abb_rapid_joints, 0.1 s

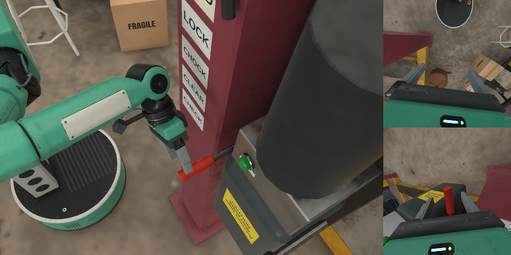R joints 25 129 -24 122 -91 85 -166, 350 -632 1238, 2 -57 -82, -5 82 -57, 70. L joints 134 12 -98 82 -48 98 -110, 501 -22 1378, 0 0 -100, 0 100 0, 110. Torso joints 690. Camera 203 -907 1969, 26 40 -88, 86 -51 2
T_ROB_R: MoveAbsJ [25.1,128.9,-24.0,121.9,-91.4,85.0,-166.3], vmax, fine, tool0;
T_ROB_R: g_MoveTo 69.9;
T_ROB_L: MoveAbsJ [133.8,12.4,-97.7,81.9,-48.1,98.3,-110.3], vmax, fine, tool0;
T_ROB_L: g_MoveTo 110.0;
Set_torso [690.0];

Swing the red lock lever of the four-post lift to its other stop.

T_ROB_R: MoveAbsJ [25.7,131.7,-18.6,122.4,-86.0,88.8,-167.1], vmax, fine, tool0;
T_ROB_L: MoveAbsJ [133.8,12.3,-97.7,81.8,-48.0,98.3,-110.3], vmax, fine, tool0;
